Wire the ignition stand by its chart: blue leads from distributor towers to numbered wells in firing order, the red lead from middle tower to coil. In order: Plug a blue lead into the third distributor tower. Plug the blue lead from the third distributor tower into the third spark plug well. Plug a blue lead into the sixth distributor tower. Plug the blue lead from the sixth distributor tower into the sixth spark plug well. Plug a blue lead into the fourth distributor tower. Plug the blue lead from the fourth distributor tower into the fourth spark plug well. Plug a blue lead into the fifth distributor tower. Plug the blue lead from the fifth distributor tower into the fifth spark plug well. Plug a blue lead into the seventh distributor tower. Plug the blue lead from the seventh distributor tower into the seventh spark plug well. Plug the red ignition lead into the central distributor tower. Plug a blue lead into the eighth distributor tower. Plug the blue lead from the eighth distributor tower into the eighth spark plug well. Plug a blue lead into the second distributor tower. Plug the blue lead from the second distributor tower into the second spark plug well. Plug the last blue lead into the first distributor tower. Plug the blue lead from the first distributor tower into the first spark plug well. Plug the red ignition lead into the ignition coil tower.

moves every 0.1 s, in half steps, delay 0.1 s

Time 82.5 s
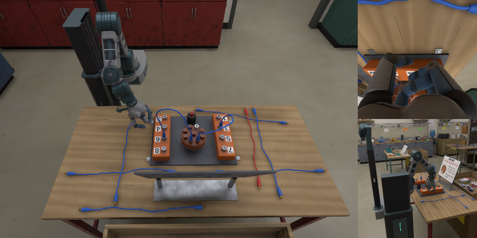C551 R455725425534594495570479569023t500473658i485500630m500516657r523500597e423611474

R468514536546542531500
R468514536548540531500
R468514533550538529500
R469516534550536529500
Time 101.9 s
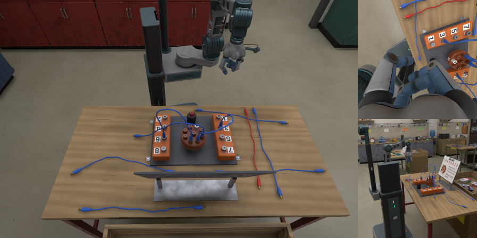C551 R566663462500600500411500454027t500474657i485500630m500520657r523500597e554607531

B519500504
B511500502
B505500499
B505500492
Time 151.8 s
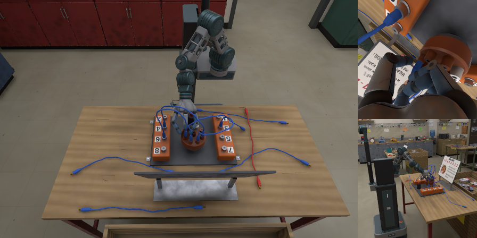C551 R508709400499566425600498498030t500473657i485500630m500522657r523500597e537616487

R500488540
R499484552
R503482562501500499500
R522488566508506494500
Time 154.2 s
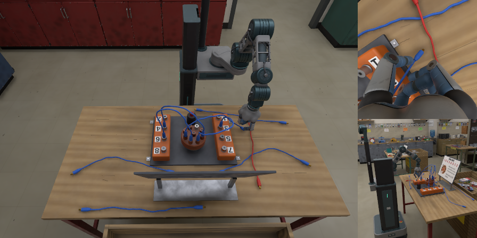C551 R592729423498600507528507404030t500473657i485500630m500522657r523500597e593619476

hold
R500500500
hold
hold
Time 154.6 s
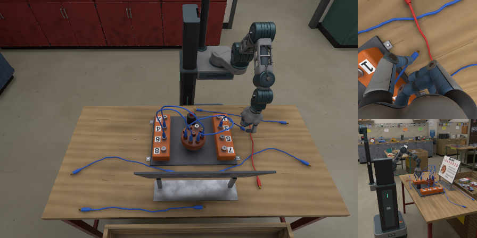C551 R595731422499600507528507404030t500473657i485500630m500522657r523500597e595621473

Rm500494500
hold
Rm500494500
hold
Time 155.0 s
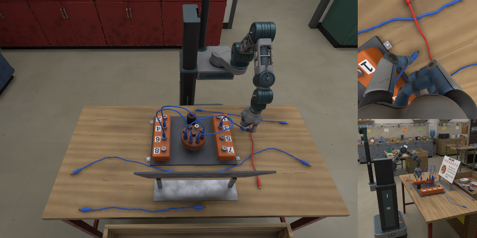C551 R595731422499600507528507404025t500473657i485500630m500518657r523500597e595621473

hold
hold
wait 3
R501508507497512506500
R504516513496520510500
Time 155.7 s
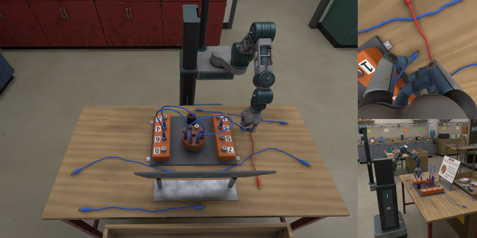C551 R595731422499600507528507404023t500473657i485500630m500516657r523500597e595621473

R503520511496516507500
R497522509
R492526506
R492528506
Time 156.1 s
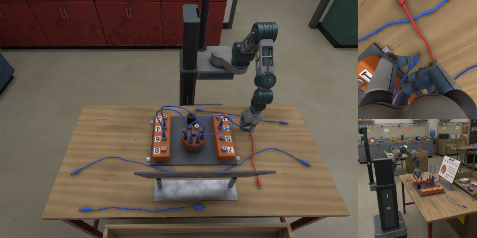C551 R595736424495600505518506402023t500473657i485500630m500516657r523500597e597621474

R494522506
R497516503
R500508500
hold
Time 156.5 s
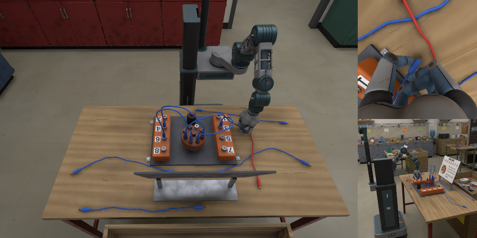C551 R594740425495600505518506402023t500473657i485500630m500516657r523500597e597623472

hold
hold
Rm500498500
Rt500512501m500484491
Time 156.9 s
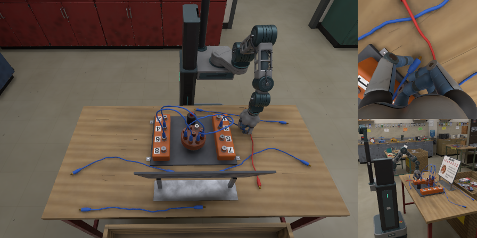C551 R594740425495600505518506402023t500473657i485500630m500516657r523500597e597623471

Rt500514499
Rt500516497m500485491
Rt500520493m500485490
Rt500520492
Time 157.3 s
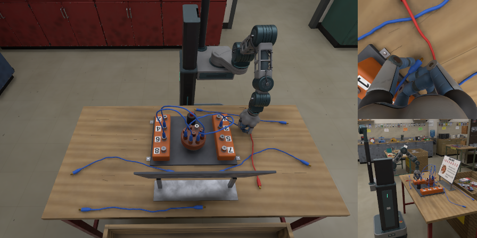C551 R594740425495600505518506402011t500480659i485500630m500510654r523500597e597623471

hold
Rm500482488
Rt500516493
Rm500480488
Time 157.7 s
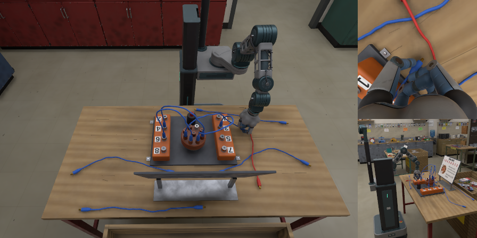C551 R594740425495600505518506402010t500483659i485500630m500512655r523500597e597623471

hold
hold
R500488500
R497472497
